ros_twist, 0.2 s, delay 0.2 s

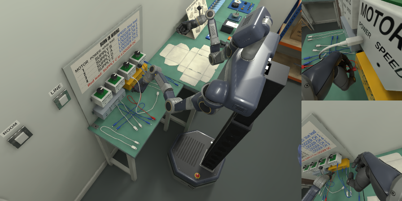R 489 -324 372, 11 87 -48, 93 -26 -26, 6, tips 17 32 106, 18 63 108, 6 43 74, -10 40 66, -21 39 60. L 632 65 80, 54 -15 -83, 0 -98 18, 0, tips 16 -36 107, 19 -56 109, 6 -45 63, -10 -43 56, -22 -42 51. Base. Camera 70 819 1216, 28 -51 -81, -86 -51 2

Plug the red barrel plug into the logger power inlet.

right_twist: {linear: {x: 0.000, y: 0.000, z: 0.000}, angular: {x: 0.00, y: 0.00, z: 0.00}}
right_gripper: {position: 0.007}
right_thumb: {thumb_x: 0.000, thumb_y: 0.000, thumb_z: 0.000}
right_index: {index_x: 0.000, index_y: 0.000, index_z: 0.000}
right_middle: {middle_x: 0.000, middle_y: 0.000, middle_z: 0.000}
right_ring: {ring_x: 0.000, ring_y: 0.000, ring_z: 0.000}
right_little: {little_x: 0.000, little_y: 0.000, little_z: 0.000}
left_twist: {linear: {x: 0.009, y: 0.000, z: 0.003}, angular: {x: 0.00, y: 0.00, z: 0.00}}
left_gripper: {position: 0.000}
left_thumb: {thumb_x: 0.009, thumb_y: -0.050, thumb_z: -0.043}
left_index: {index_x: 0.012, index_y: 0.044, index_z: -0.044}
left_middle: {middle_x: 0.000, middle_y: 0.000, middle_z: 0.000}
left_ring: {ring_x: 0.000, ring_y: 0.000, ring_z: 0.000}
left_little: {little_x: 0.000, little_y: 0.000, little_z: 0.000}
cmd_vel: {linear: {x: 0.000, y: 0.000}, angular: {z: 0.00}}
